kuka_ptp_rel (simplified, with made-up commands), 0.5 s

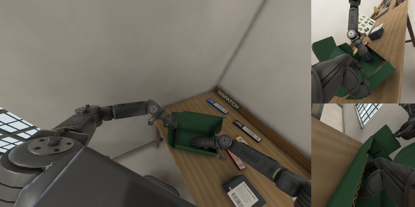R joints 49 40 -91 76 108 -36 -85, 448 -135 15, 11 2 -99, -8 100 2, 50, tips 13 8 104, 17 70 105, 3 71 105, -10 71 102, -23 73 92. L joints 40 43 -66 99 84 -46 -44, 441 67 134, 2 -15 -99, -15 98 -15, 11, tips 14 -18 92, 16 -46 92, 6 -37 55, -8 -34 48, -19 -34 43. Torso joints 865. Base. Head 24 49. Camera 121 32 731, 60 26 -76, 40 -92 0

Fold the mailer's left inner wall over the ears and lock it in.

R: PTP_REL {A1 0.00, A2 -0.07, A3 0.03, A4 -0.13, A5 0.05, A6 -0.06, A7 -0.06}
R: GRIP(46.2)
L: PTP_REL {A1 -1.59, A2 2.14, A3 1.93, A4 1.35, A5 3.56, A6 1.20, A7 -2.93}
L: GRIP(21.5)
L: SET_thumb({thumb_x -0.1, thumb_y -2.6, thumb_z -0.1})
L: SET_index({index_x -0.4, index_y -4.3, index_z -0.2})
L: SET_middle({middle_x 0.0, middle_y 0.5, middle_z 4.7})
L: SET_ring({ring_x 0.4, ring_y 0.6, ring_z 3.5})
L: SET_little({little_x 0.3, little_y 1.7, little_z 4.7})
